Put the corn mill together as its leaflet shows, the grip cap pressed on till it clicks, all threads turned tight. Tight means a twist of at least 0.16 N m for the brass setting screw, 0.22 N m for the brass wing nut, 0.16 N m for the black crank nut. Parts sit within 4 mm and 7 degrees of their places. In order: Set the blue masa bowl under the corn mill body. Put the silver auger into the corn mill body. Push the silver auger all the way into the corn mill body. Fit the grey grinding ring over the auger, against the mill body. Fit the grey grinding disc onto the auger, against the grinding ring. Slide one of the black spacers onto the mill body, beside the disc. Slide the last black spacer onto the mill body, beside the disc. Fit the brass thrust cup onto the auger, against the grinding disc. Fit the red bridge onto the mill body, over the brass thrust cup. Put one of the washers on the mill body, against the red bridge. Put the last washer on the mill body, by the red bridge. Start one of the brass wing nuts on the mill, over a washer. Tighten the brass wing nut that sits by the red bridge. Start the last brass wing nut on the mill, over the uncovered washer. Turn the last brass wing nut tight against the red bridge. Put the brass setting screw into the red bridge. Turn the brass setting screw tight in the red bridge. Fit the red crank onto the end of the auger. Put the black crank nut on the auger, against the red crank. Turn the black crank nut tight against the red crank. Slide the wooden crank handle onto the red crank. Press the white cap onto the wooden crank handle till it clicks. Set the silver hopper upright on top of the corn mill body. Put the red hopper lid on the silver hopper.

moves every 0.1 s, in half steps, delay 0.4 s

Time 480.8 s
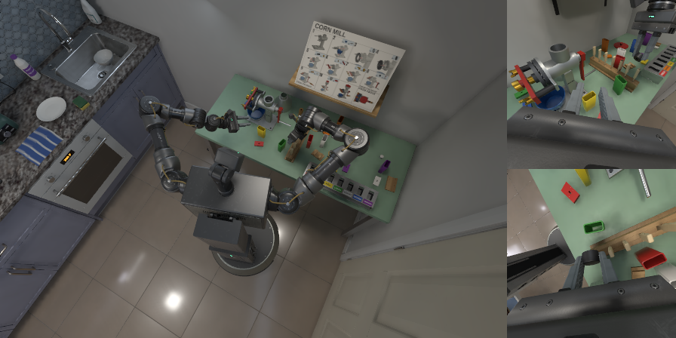C568 R535833423472596504564516575029e594752373 L478820448585542531525520405028e362763433

R503504587537488514500 L560546528487462502500e634502501
R499506588538490512500 L564544529489460501500e637508492
R493506586538490512500 L565542527490460499500
R474506582534492511500 L567544528490460499500
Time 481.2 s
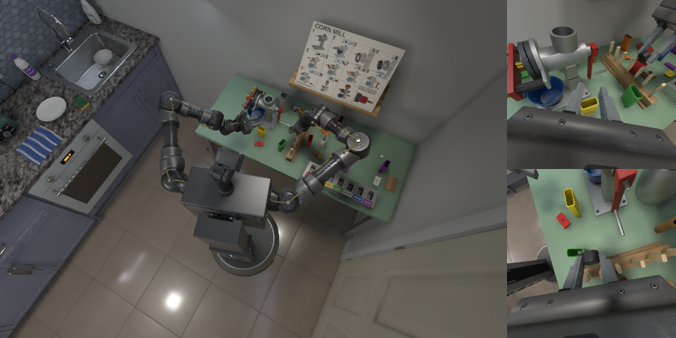C568 R537833441460589523555503583029e596758372 L491831454574548547549511413028e386764438

R458502571530494510500 L563542533492460499500
R462502545519496506500 L558544542492462499500
R480500517 L550544548494466498500
L531528533498480499500
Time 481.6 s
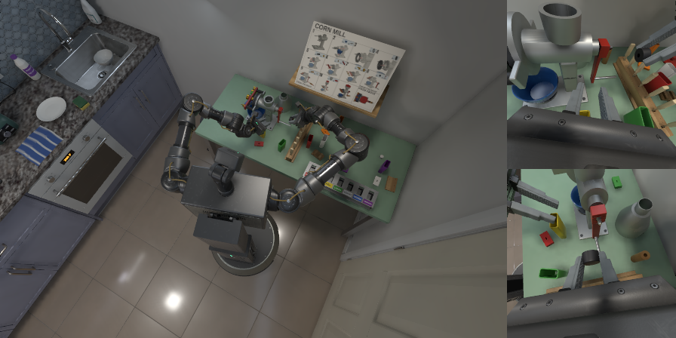C568 R537834458450577541549486586029e597767374 L505840459559552561570504429028e412767437

L511512512500492500500
hold
hold
hold
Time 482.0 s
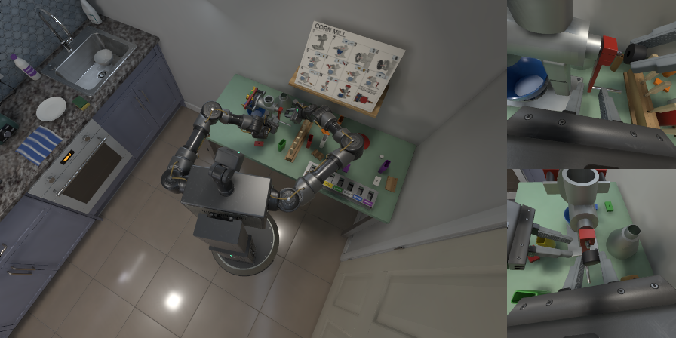C568 R532834469446568550547475585029e595772378 L517849467543555571586500449028e433778432

hold
L502500501
L504500501
hold
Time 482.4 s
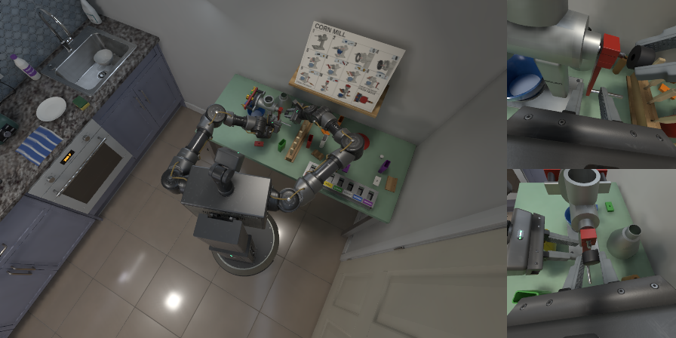C568 R531834468446568549547476585029e595772378 L518850469540555573588500452028e435780431

hold
hold
L503506509
L508514521498500499500
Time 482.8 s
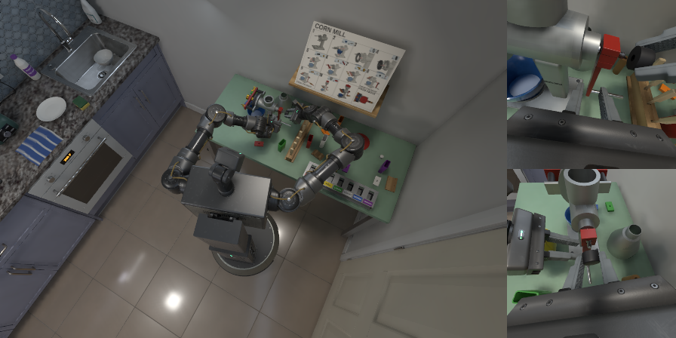C568 R531835468446568549547476585029e595772378 L519850469540555573588500452028e436780431

L512522529
L512522529
L509514518
L504506508
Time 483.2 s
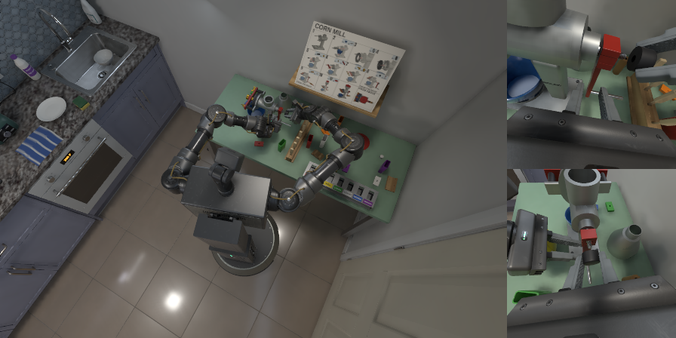C568 R531834468446568549547476585029e595772378 L519851470540556573588500452028e436780430

hold
L500500500
hold
L500500500500500500479
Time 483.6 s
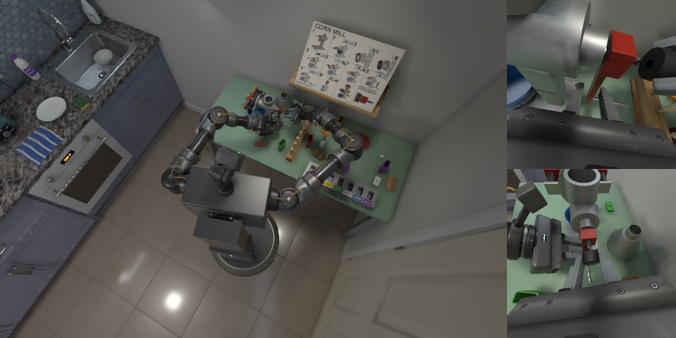C568 R531835468446568549547476585029e595772378 L522855475540556572588499452028e437784430

hold
hold
hold
hold
hold
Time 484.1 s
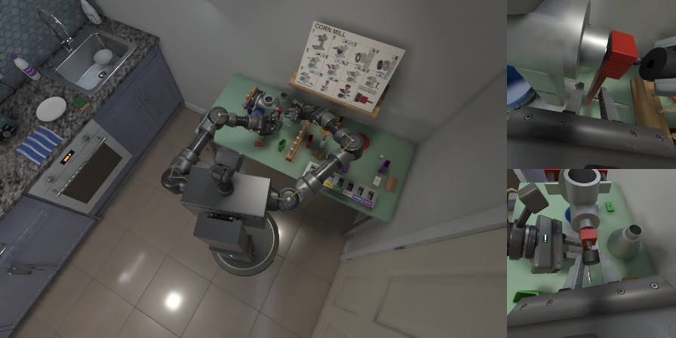C568 R531834468446568549547476585029e595772378 L522855475540556572588500452028e438784430

L500498500500500500497
hold
hold
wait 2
L498498499
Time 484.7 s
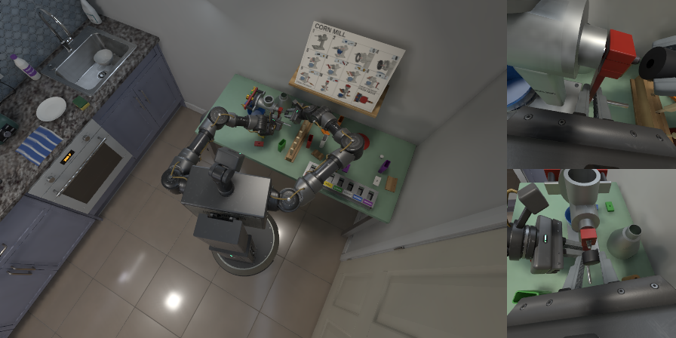C568 R531835468446568549547476585029e595772378 L522855475540556572588500452009e438784429

hold
hold
R495498503
R490498505501500498500 L498496499
R490498505
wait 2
L498498499
hold
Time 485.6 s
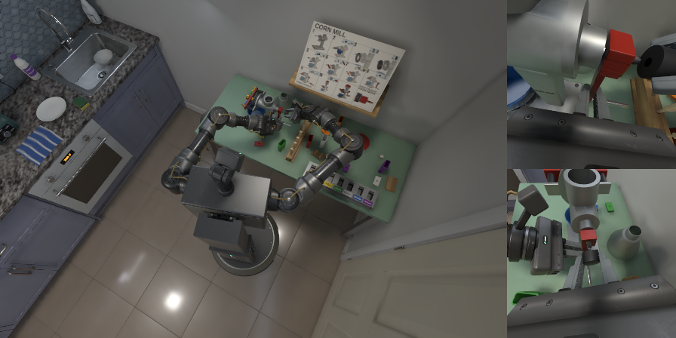C568 R531834469446568549547476585029e595772378 L522855475540556572588500452009e438784429

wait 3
R498498499
hold
hold
R496500501
R492500504
R490500505
R491498503
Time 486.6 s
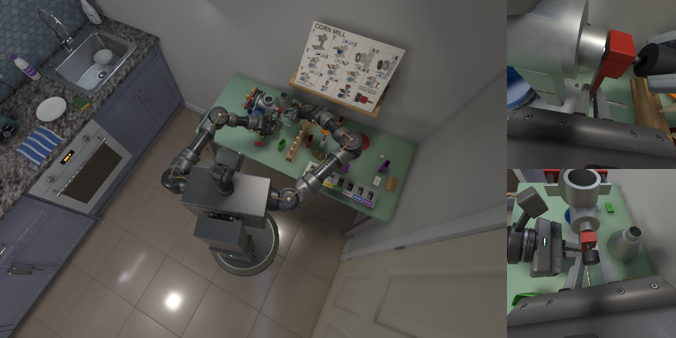C568 R530834469446568549547475585029e594772379 L522855475540556572588500452009e438784429

R491498501
hold
hold
R496498499
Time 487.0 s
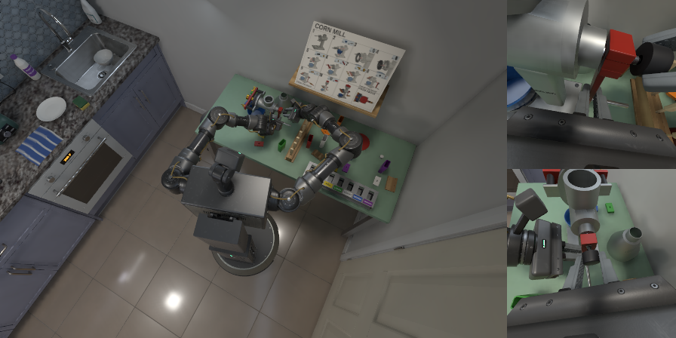C568 R529834470446568549547475585029e594772380 L522855475540556572588500452009e438784429

R499498497
hold
R501498498
hold
hold
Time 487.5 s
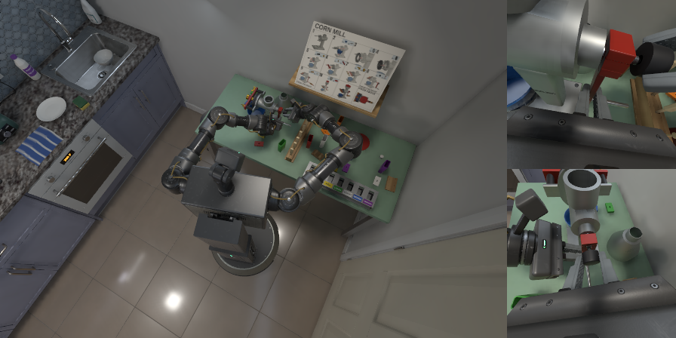C568 R529834470446568550547475585029e593771380 L522855475540556572588500452009e438784430

hold
R496500501
R493500502
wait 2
R494500498
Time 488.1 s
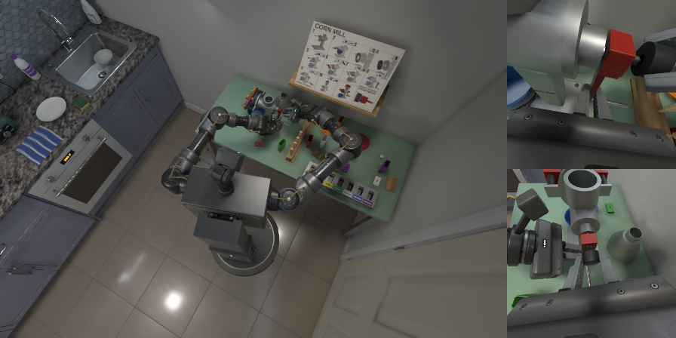C568 R529834469446568549546475585029e594772379 L522855475540556572588500452009e438784429

hold
hold
R496502499
R497500501
R499500502
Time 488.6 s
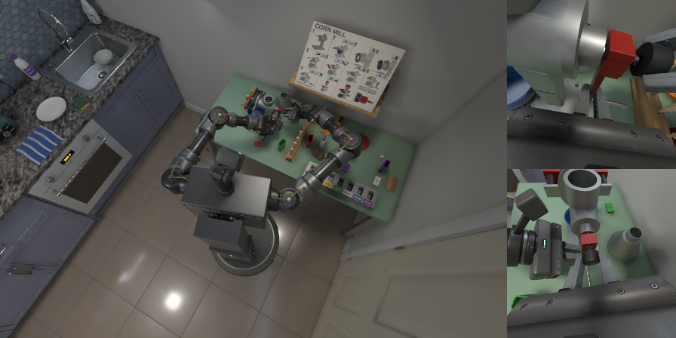C568 R529834469446568550547475585029e594772380 L522855475540556572588500452009e438784429

R499498502
R499496502
R500494500
R498494499
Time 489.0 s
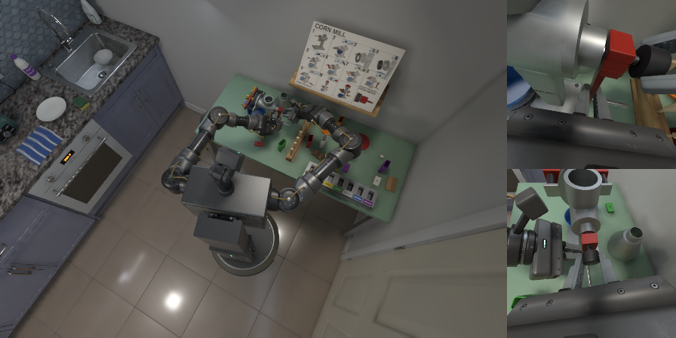C568 R529835469446568550547475585029e594772380 L522855475540556572588500452009e438784429

R499494497
R497494497
R497496495
R497498495
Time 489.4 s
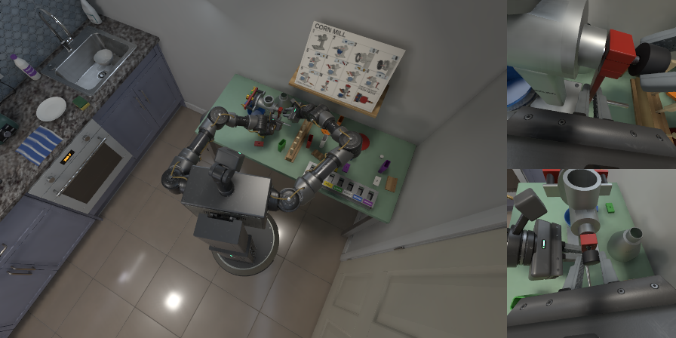C568 R529835470446568549546475585029e593772380 L522855475540556572588500452009e438784429

R497498497499500502500
R498498499
R500498500
hold
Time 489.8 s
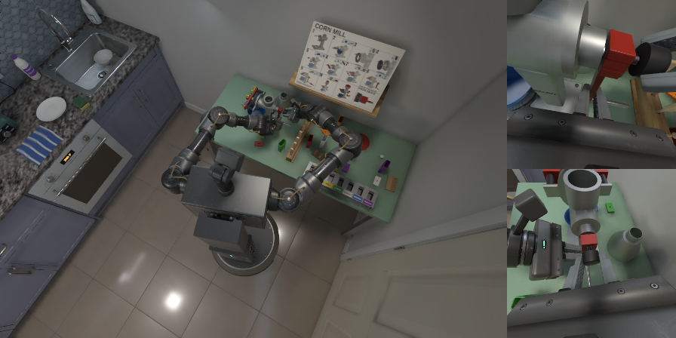C568 R529834470446568549547475585029e593772380 L522855475540556572588500452009e438784429

hold
R496498501
R493498502
hold
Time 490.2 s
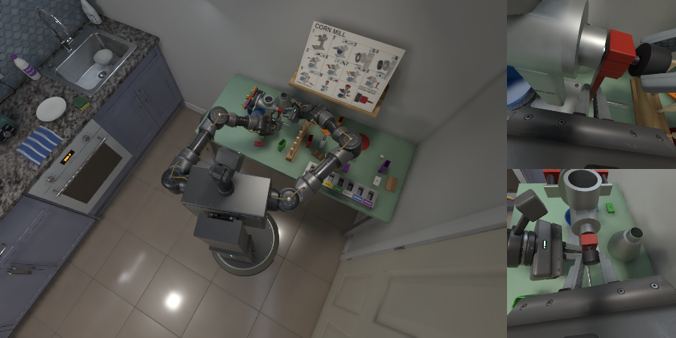C568 R529834470446568549547476585029e593772380 L522855475540556573588500452009e438784429

hold
hold
R496498501
R491498503
hold
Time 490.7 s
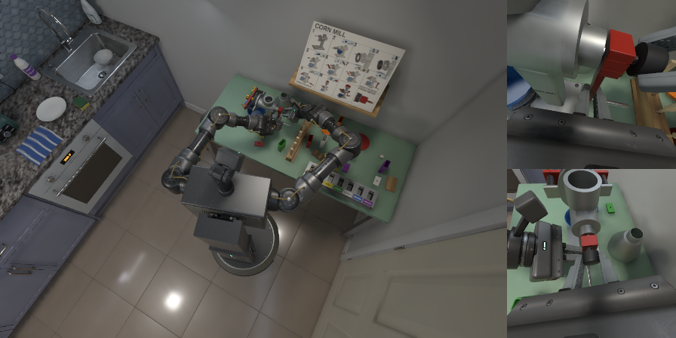C568 R528835470446568549547476585029e593772380 L522855475540556572588500452009e438784429

R496496501
hold
hold
R496496501502500501511
hold
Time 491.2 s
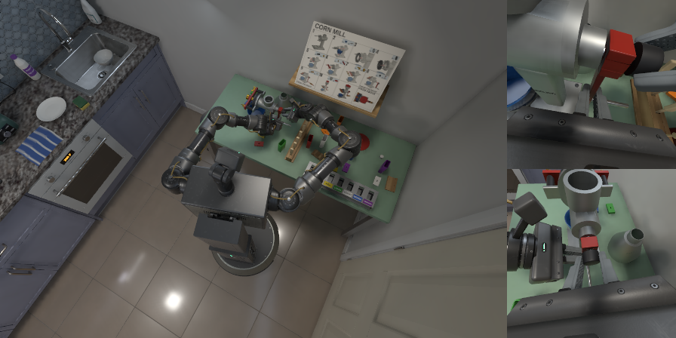C568 R528835470446568549547476585029e593772381 L522855475540556572588500452009e438784429

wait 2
R500500500506498500500
R503500499518494502500e516510482
R503500499528490503500
R500500500532488504500
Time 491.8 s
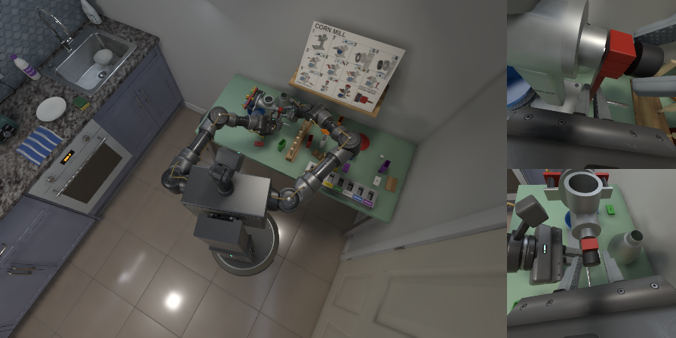C568 R527834471446568549547475585040e592772381 L522855475540556572588500452009e438784429

R499500502534488505500
R497500501534488505500
R498500499534488505500
R496498499532488504500
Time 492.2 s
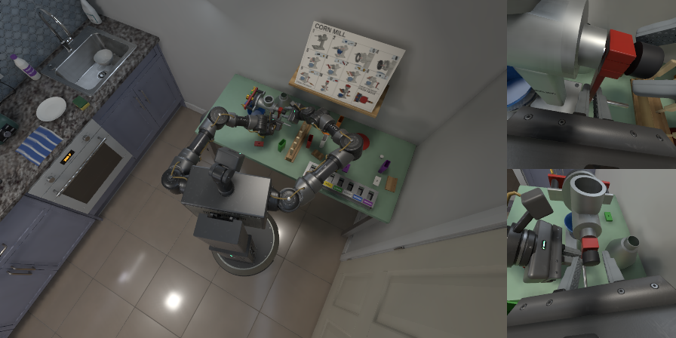C568 R528834471443560556543464583040e595774378 L522855475540556572588500452009e438784429

R498500499532490504500
R497498501534490505500
R498500499534488505500
R496498499532488504500
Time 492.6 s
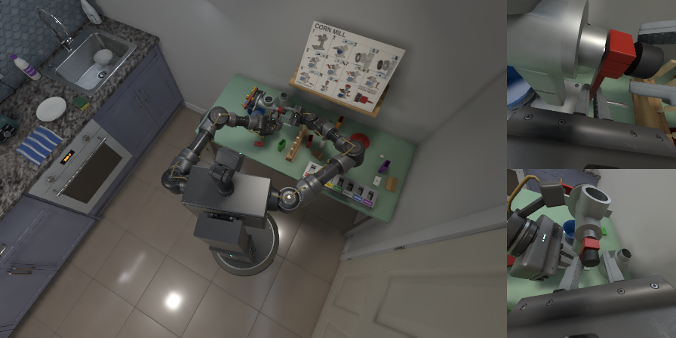C568 R527834471436544563537447576040e599782374 L522855475540556572588500452009e438784429

R496500499527490502500
R498498499
hold
hold
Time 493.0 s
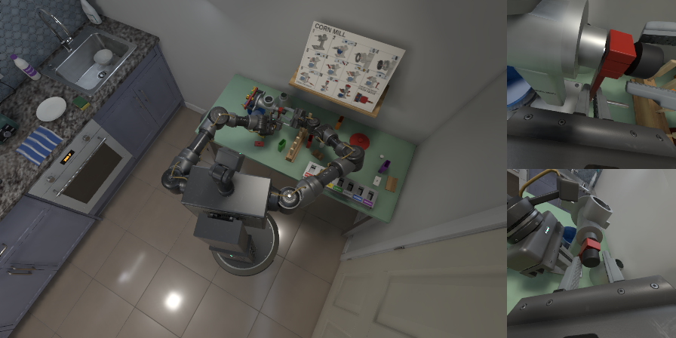C568 R527834471431530566534433566040e600790371 L522855475540556572588500452009e438784429

R498500499500500500460
hold
hold
hold
hold
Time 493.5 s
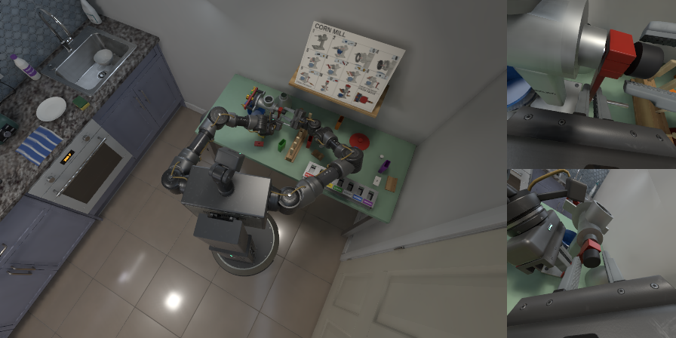C568 R527834471428521566532426559040e600794371 L522855475540556572588500452009e438784429

hold
hold
R496500499
R494500498492500504500
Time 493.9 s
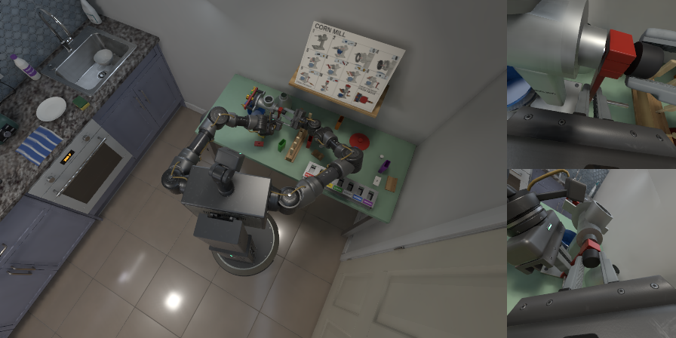C568 R527834471428521566532426559029e600794371 L522855475540556572588500452009e438784429

R494500498480500510500
R494500498469500517500
R494500498464500520500
R494500498462500519500
R494500498464500520500
R494500498464500520500
R494500498465500518500
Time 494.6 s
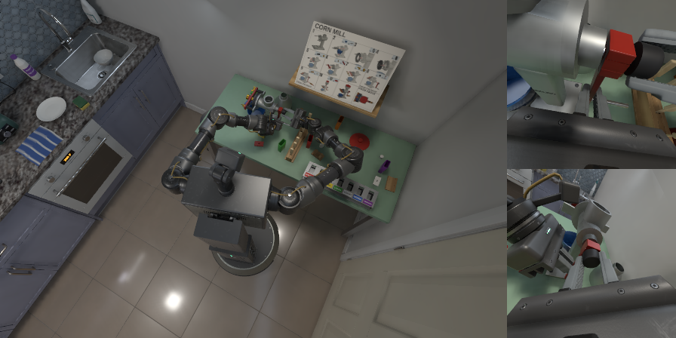C568 R527834471426524563537435567029e600793371 L522855475540556572588500452009e438784430

R494500498465500518500
R494500498465500518500
R494500498464500520500e491496514
R496500501464500520500
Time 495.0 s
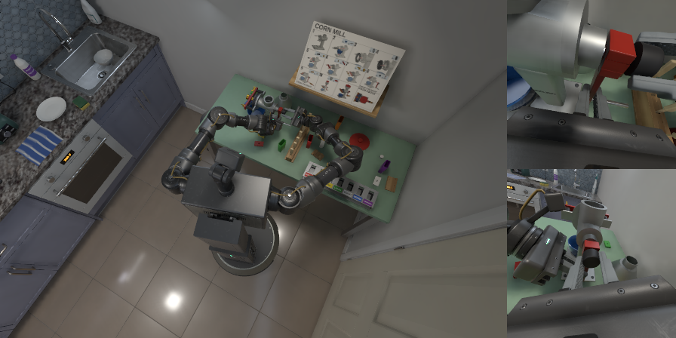C568 R527834471423529557544459580029e599792373 L522855475540556572588500452009e438784429

R496498501465500518500
R496498501465500518500
R496498501464500520500
R496498501464500520500
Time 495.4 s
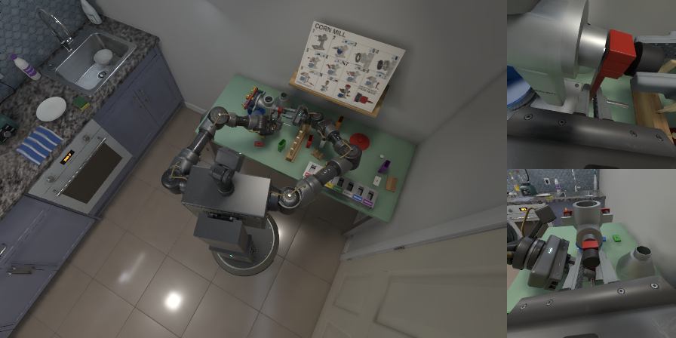C568 R527834471419531550548486587029e598792375 L522855475540556572588500452009e438784429

R496498501465500518500
R496498501465500518500
R496498501465500518500
R496498501464500520500
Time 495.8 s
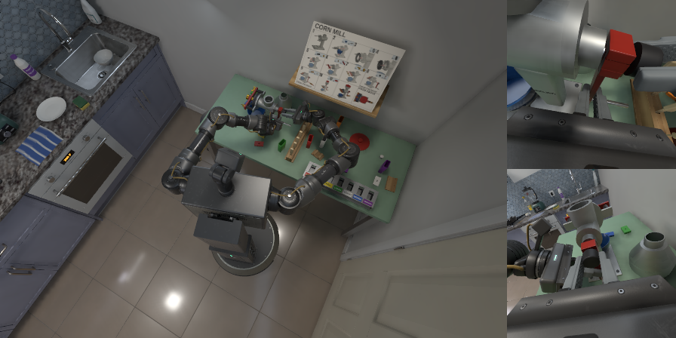C568 R526834470415531542548514587029e596793377 L522855475540556572588500452009e438784430

R496498501464500520500
R496498501464500520500
R497498501465500518500
R497498501465500518500
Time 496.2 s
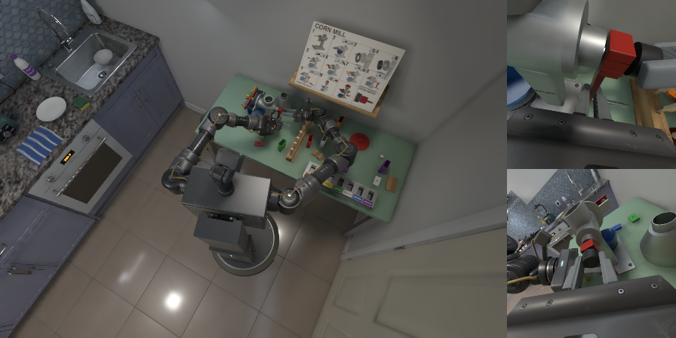C568 R526834470411529535544540580029e594795380 L522855475540556572588500452009e438784430

R497498501472502516500
hold
R497500503495500503500
hold
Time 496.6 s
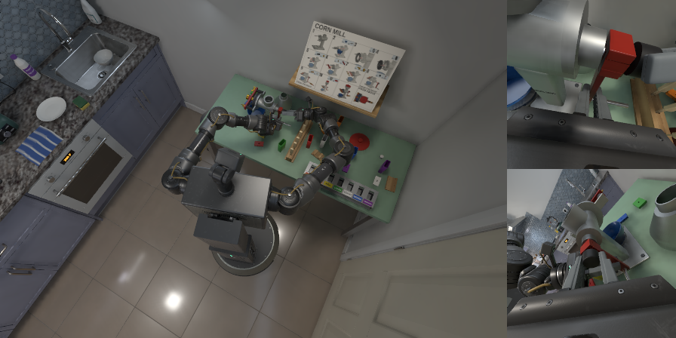C568 R526834470407524528537564567029e591798382 L522855475540556572588500452009e438784430

hold
R497500503500500500511
hold
hold
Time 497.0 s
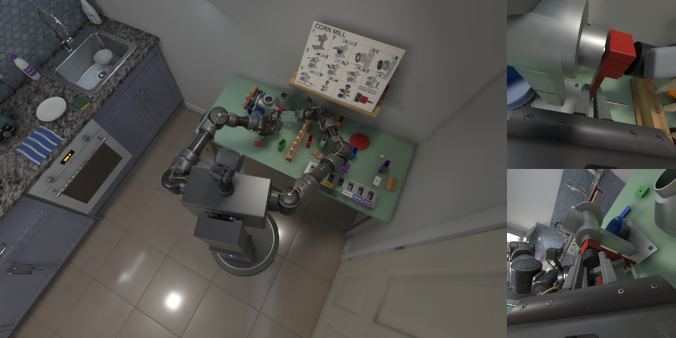C568 R526834470406521525532575558029e590800383 L522855475540556572588500452009e438784430

hold
R498498499503500499500
R501498498515500492500
R503498499528500486500
